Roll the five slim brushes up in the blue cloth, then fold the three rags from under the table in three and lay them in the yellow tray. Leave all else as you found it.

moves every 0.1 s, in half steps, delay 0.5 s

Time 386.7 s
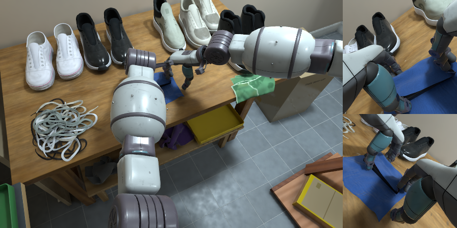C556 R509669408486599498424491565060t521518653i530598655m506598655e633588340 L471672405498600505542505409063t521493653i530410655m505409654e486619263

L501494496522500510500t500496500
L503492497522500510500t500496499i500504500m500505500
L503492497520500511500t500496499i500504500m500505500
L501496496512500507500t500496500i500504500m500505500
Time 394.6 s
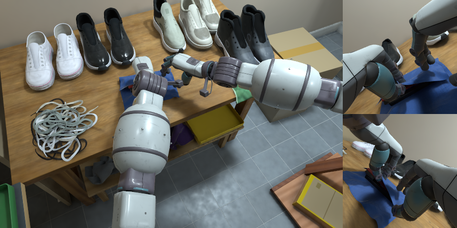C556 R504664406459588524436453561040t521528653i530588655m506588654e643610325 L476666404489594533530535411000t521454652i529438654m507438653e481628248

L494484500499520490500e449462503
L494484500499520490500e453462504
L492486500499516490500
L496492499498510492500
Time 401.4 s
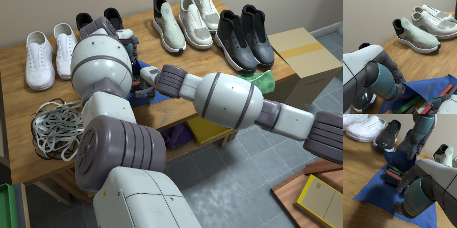C556 R480672394483598508470488595029t521534653i530583654m506583654e602621314 L465656423518598506498507400000t521454652i529438654m507439652e480584286

hold
R502508499498500499500t500492500
R502508499t500494501m500501501
R502506501t500495501m500500501
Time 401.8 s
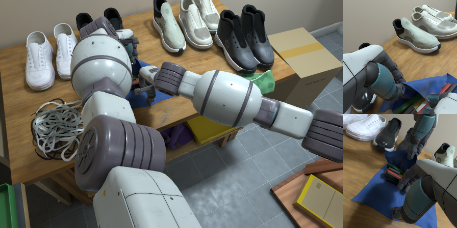C556 R480672394484598506470489595054t522521652i530595654m506595654e601620315 L465655423518598506498507400000t521454652i529438654m507439652e480584286

Rt499497501m500499501
Rt499498501m500499501
R501508502498500501500t499499500m500498500
Rt499500500
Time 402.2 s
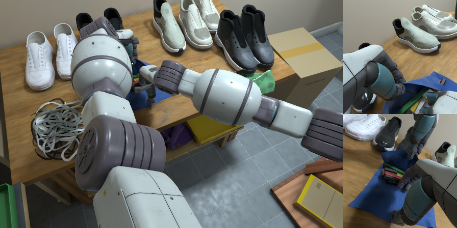C556 R480672394484599504470491595065t522514652i530597654m506601654e601620315 L465656423518598506498507400000t521454652i529438654m507439652e480584286

Rt499501500m499498500
Rt499502500i500501501m500498500
Rt499503500
Rt499504501
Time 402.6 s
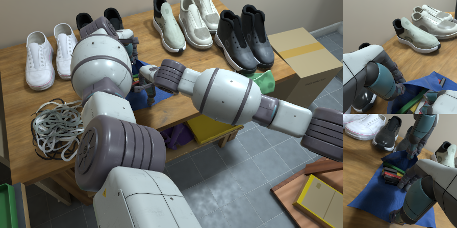C556 R480672394484599504470492595064t522514654i530597654m506600655e600620315 L465656423518598506498507400000t520453652i529438654m507439652e480584286

Rt499505500
Rt499505500i500501500
R502508501502498499500t499506500
Rt499505500
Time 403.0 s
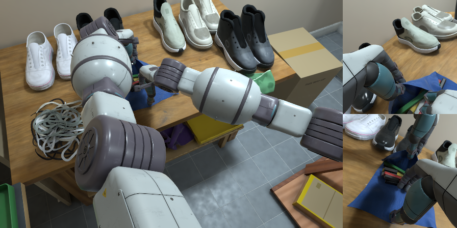C556 R480672394484599503471493595063t522514653i530597654m505598655e600619315 L465655423518598506498507400000t520453652i529438654m507439652e480584286

R503508503502500499500t499505500
Rt499505499
hold
R501506502
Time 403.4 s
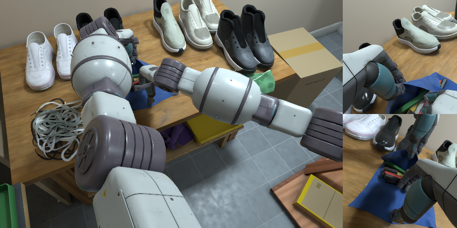C556 R480672394484599502471493595061t521516654i530597655m506597655e600619315 L465655423518598506498507400000t520453652i529438654m507439652e480584286

R501506502
Ri500499500
hold
Rt500502500
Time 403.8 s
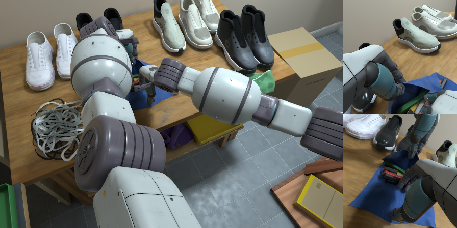C556 R480672394484599502470493595059t521518654i530598655m506597655e600619315 L465655423518598506498507400000t520453652i529438654m507439652e480584286

hold
hold
hold
Rt500501500
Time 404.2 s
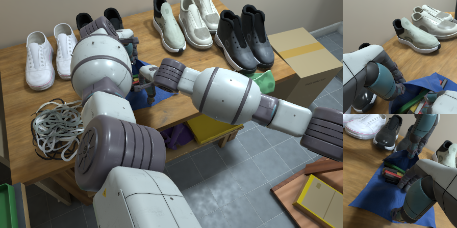C556 R480672394484599503470493595057t521520653i530597655m506597655e600619315 L465655423518598506498507400000t520453652i529438654m507439652e480584286

hold
hold
R504496499
R508482491t501500500
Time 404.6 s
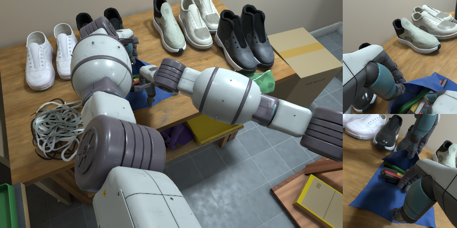C556 R480672394484599503470493595057t521520653i530597655m506597655e600619315 L465655423518598506498507400000t520453652i529438654m507439652e480584286

R516470478507496502500
R527466465512492505500t500498500
R539474463512488505500e577518498
R544476474510484505500e580508503
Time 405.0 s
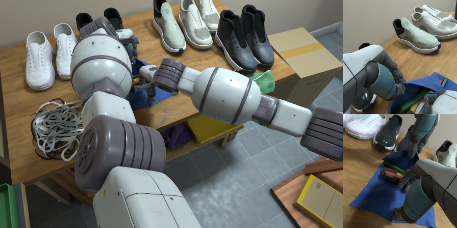C556 R480672394485599503470493595056t521520653i530597655m506597655e600619315 L465655423518598506498507400000t520453652i529438654m507439652e480584286

R546484493508480506500e578498510
R544490508504474505500
R543496518501472504500
R543494527502470506500
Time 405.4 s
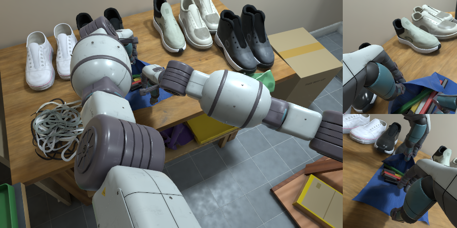C556 R485665388482598509466485593057t521519653i530597655m506597655e611623314 L465655423518598506498507400000t520453652i529438654m507439652e480584286

R546494528502470506500
R548492529502470506500
R547492530500472506500 L504498499
R547494530500472506500 L508496498502498501500
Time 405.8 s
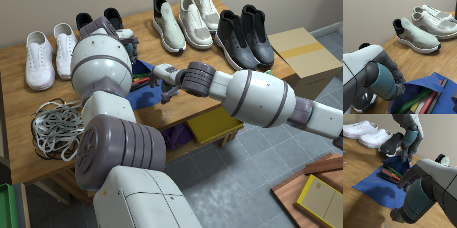C556 R494663389477597510451480585058t521519653i530597655m506597655e627621317 L465656423518598506498507400000t520453652i529438654m507439652e480583286

R538494524501476504500 L511494497
R529498519501482502500 L515492494502498499500
R514496511 L521490494504498499500
L519492492504496499500
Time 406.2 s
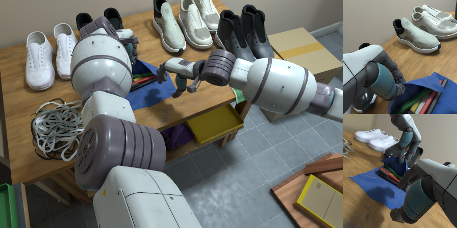C556 R504661394472596507435476572058t521519653i530597655m506597655e640614323 L466655423518598506498507400000t520453652i529438654m507439652e480584286

L521494492504496499500
R501500502501500502500 L520492490506496500500e476524470
L519498486507496502500e475528466
L520500484507496502500
